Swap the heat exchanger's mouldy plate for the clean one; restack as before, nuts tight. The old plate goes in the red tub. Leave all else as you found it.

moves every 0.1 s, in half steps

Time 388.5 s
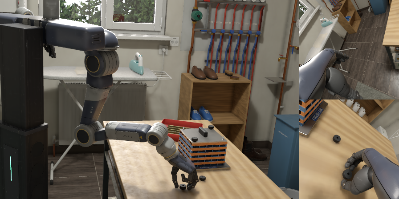C516 R543683593500600500600500501028t515525624i524569625m506568626r490540566l479539559e448646620 L373596744500600499447500415096t515512623i521394624m504394625r487393622l472396602e315606708

Ri500495500
Rt500505500i500495500m500494500
Rt500504500i500495500m500494500
Rt500499500i500495500m500499499
Ri499494500
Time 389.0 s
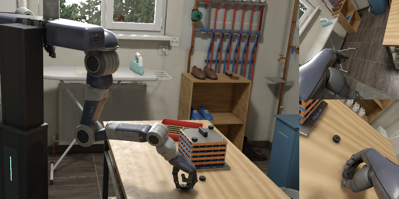C516 R543683593500600500600500501021t515527625i524562626m506564626r490540566l479539559e448646620 L373596744500600499447500415096t515512623i521394624m504394625r487393622l472396602e315606708

Rt500506498i499499499m500496498
Rt501512497i499498498m500494498r500500498l500500499
Rt501513497i499499499m500494499r500500497l501500497
R500498500t501511498i500497499
R504486503500498500500r500500497
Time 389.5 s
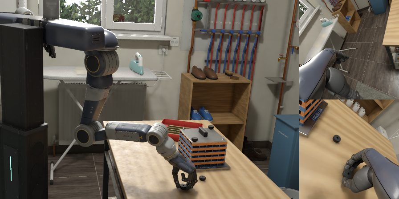C516 R543683593500600500600500501018t515529624i524563625m506564626r490540563l479539557e448646620 L373596744501600499447500415096t515512623i521394624m504394625r487393622l472396602e315606708

R508470510500492500500i499495499m500493498r500500497l501501498
R522446523500482500500m500493497l501501498
R537424540502472500500r500500497l500500498
R548408554502462500500t500511497l500500498
R555402564500454500500r500500497l500500498
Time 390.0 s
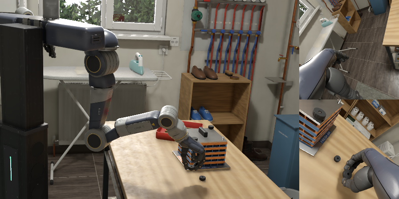C516 R552664604500600500597500526018t515529625i523562626m506563626r491540559l479540554e459647613 L373596744501600499447500415096t515512623i521394624m504394625r487393622l472396602e315606708

R558402566500452500500t500512497l500501498
R560406569502452500500t501513496i500495498m499492497r499501498
R563420574502448500500l500501499
R568438581500442500500l500501499
R576464590500436500500i499495499m500492497r500501499
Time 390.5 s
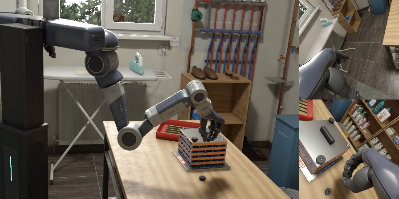C516 R569643625500600499572501570018t515529624i524562625m506563626r490541557l478541552e490640602 L374596744501600499447500415096t515512623i521394624m504394625r487393622l472396602e315606708

R581482595502434500500
R578494593502436498500
R571498583502442498500t500512497r500502499
R552502559502458498500
R530502534502476498500
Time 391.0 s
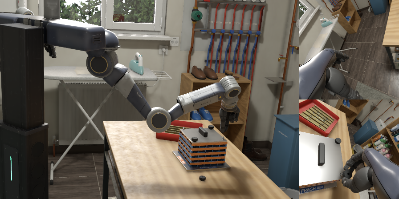C516 R587642647499600499529501596018t515529624i524562626m506563626r490543556l478541551e515622606 L374596744500600499447500415096t515512623i521394624m504394625r487393622l472396602e315606707

R512502513502490498500
hold
R498500498
R498500498500500498500
hold
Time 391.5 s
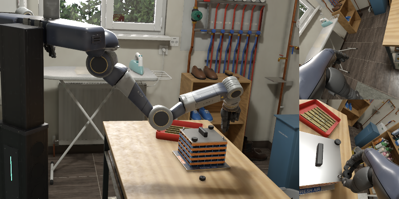C516 R588642648500600500526500597018t515529624i524562625m506563626r490543556l478541551e516621606 L374596743500600499447500415096t515512623i521394624m504394625r487393622l472396602e315606707

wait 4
R496498499
hold
hold
hold
R498506498
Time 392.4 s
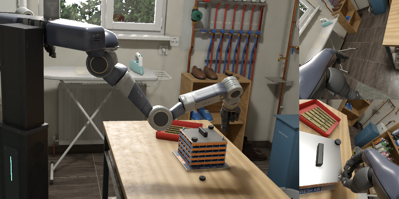C516 R588642648500600500526500597018t515529624i524562625m506563626r490543556l478541551e516621606 L374596743500600499447500415096t515512623i521394624m504394625r487393622l472396602e315606707

R498514498
R498520498
R498522500
R498518500
R498512500
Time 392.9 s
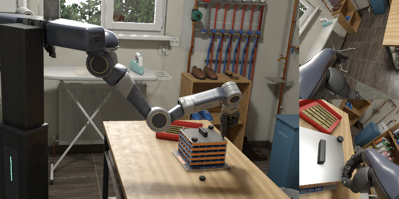C516 R588647648500600500526500597018t515529624i524562625m506563626r490543556l478541551e515623607 L374596743500600499447500415096t515512623i521394624m504394625r487393622l472396602e315606707

R500504500
R500502500m500491496l500501500
R498500500
R496500499
R496502497
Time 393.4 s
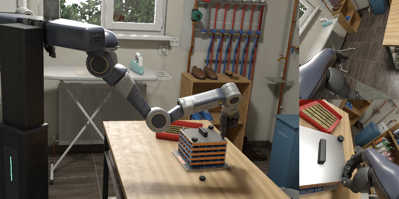C516 R588648648500600500526500597018t515529625i524562625m506562625r490543556l478542551e514623607 L374596743500600499447500415096t515512623i521394624m504394625r487393622l472396602e315606707

hold
R501500496
R500500498
hold
hold
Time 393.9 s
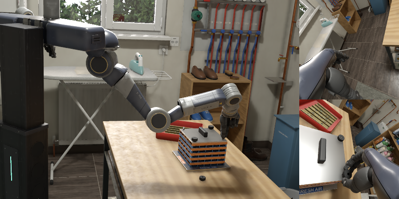C516 R588649648500600500526500597018t515529625i524562625m506562625r490543556l478542551e514623607 L374596743500600499447500415096t515512623i521394624m504394625r487393622l472396602e315606707

hold
R498504500
R498508500
R498510500
R498508498500504500500
R498504498500528500500
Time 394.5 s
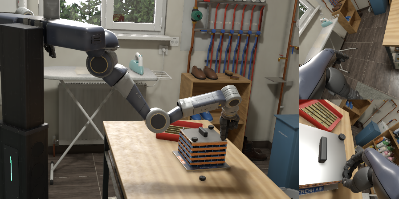C516 R588651648500600500527500596018t515529625i524562625m506562625r490543556l478542551e514624607 L374596743500600499447500415096t515512623i521394624m504394625r487393622l472396602e315606707

R498500498500554500500e466534497
R498500498500572500500
R498502498500582500500
R498502498500586500500
R498500498500586500500
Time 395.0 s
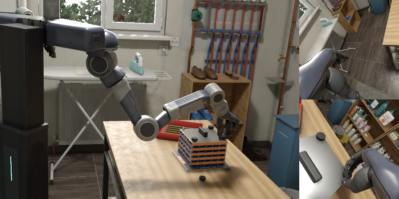C516 R588651648500600500580500559018t515529624i524562625m506562625r490543556l478542551e503633609 L373596744500600499447500415096t515512623i521394624m504394625r487393622l472396602e315606708

R498502498500586500500
R498502498500582500500t501509498i499497499m500493497
R498500498500552500500t500503499i500499499m500498499
Rt500499500i500501500m500501500
Rt500498500i500502500m500502500
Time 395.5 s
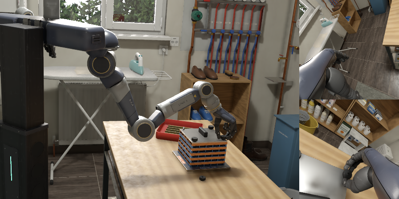C516 R588651648500600501600500508020t514528624i524562625m507564625r490543556l478542551e499636615 L374596744500600499447500415096t515512623i521394624m504394625r487393622l472396602e315606708

Rt500497500i500503500m500503500
Rt500497500i500503500
Rt500498500
Ri500503500m500501500r500499502l500499501
Rt500501500r500498504l500498503
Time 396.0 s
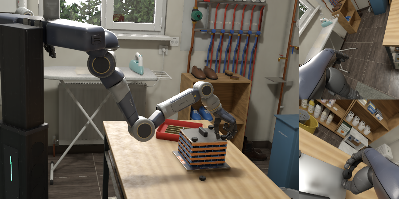C516 R588651648500600500600500509027t514525624i524567625m507567625r490543557l478542552e499636615 L374596744500600499447500415096t515512623i521394624m504394625r487393622l472396602e315606708

Rr500497505l501498506
Rt501501500i499500500r500498506l501499503
Rr500500504
Rr500500504l500500502
R501498494r500500502l500500502
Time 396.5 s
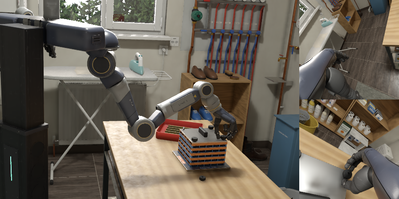C516 R588651648500600500600500509026t515526624i523567625m507567625r490540564l478540556e499636615 L374596744500600499447500415096t515512623i521394624m504394625r487393622l472396602e315606708

R511498478r500500502
R519498465r500500502l500500502
R512498490500502500500
R499498528
R494498550l501499501
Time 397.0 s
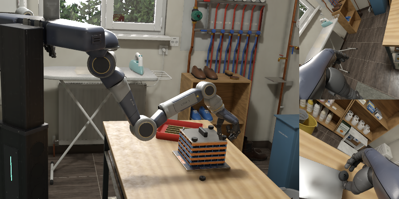C516 R590651647500600500600500508030t510522625i523567625m507567625r490540566l478540559e501635615 L374596743500600500447500415096t515512623i521394624m504394625r487393622l472396602e315606708

R496498552
R479498535t506507499
R460500506
R472500474t500501500
R495498454
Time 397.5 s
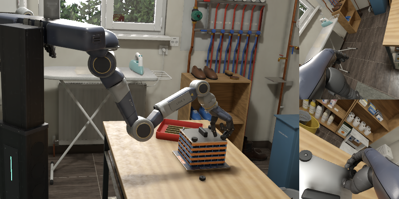C516 R585651651501600500600499509028t516527624i523567625m508573627r490540566l479539560e498637616 L373596744500600499447500415096t515512623i521394624m504394625r487393622l472396602e315606708

R501500441e494502476
R501502443m498492498
R518502461m499493498
R534500490i499493499m500499500
R524500521m500501500
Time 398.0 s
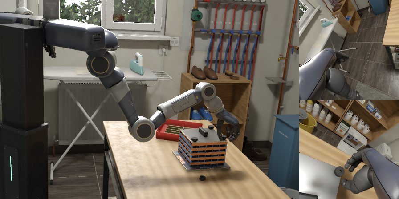C516 R590651643500600500600500508025t515526624i523567625m506566625r490540566l479539560e500635613 L373596743501600500447500415096t515512623i521394624m504394625r487393622l472396602e315606707

R504500542i500499500
R496498550
R494498552i500501500
R479498533t507507499
R462500505
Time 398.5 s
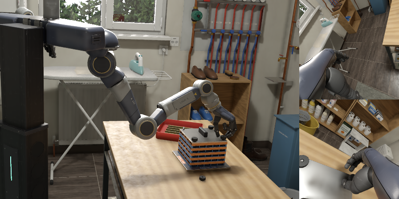C516 R587651653500600500600500508026t515526624i523567625m506567625r490540566l479539560e501635616 L374596744500600499447500415096t515512623i521394624m504394625r487393622l472396602e315606707

R472500476t501501500
R493498454
R501500441
R501502443m499492498
R518502461t499500500i499495499m500493498
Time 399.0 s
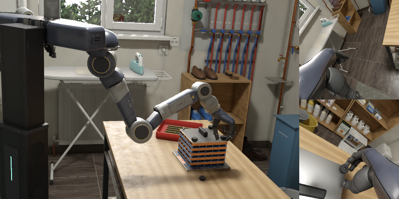C516 R586651643500600500600500508028t516526624i524572626m506567625r490540566l479539560e497637613 L374596744500600499447500415096t515512623i521394624m504394625r487393622l472396602e315606707

R535500489i499492499m500498500
R525498519i500497500m500501501
R504500542m500502501
R496500550i500501500m500501500
R494498550t505502500
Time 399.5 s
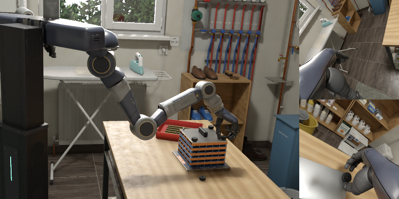C516 R590651650499600500600501508031t510521625i524567625m506567625r490540566l479539560e501635615 L374596743501600499447500415096t515512623i521394624m504394625r487393622l472396602e315606708

R479498533t508506500
R462500505
R472500476t501501500
R493498454t499500500
R501500441e494504476
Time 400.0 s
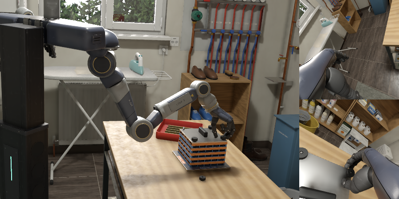C516 R585651648501600500600499509029t516527625i524569626m507574627r490540566l479539560e498637615 L373596744500600499447500415096t515512623i521394624m504394625r487393622l472396602e315606707

R501502443m499492498
R518502463m499493498
R535502489i498492499m500498500
R524498521i499497500m500501500
R504498542
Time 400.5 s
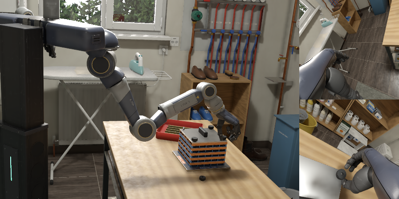C516 R590651645500600500600500508025t513526625i523566625m506567625r490540566l479539560e501635613 L374596743500600500447500415096t515512623i521394624m504394625r487393622l472396602e315606707

R496500550i500501500
R494498552
R479498533t507506499
R463500503t503504499
R472500474t501501500
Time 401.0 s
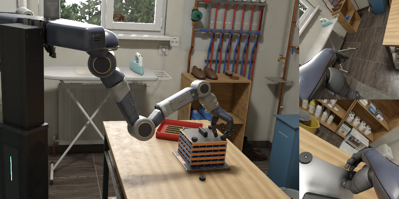C516 R585651653500600500600500508026t516527624i523567625m507569625r490540566l479539560e499636616 L374596744500600499447500415096t515512623i521394624m504394625r487393622l472396602e315606708

R493498454t499500500
R501500441m499496499
R497502442m499492498
R494502460i499495499m499493498
Ri499492499m500498500
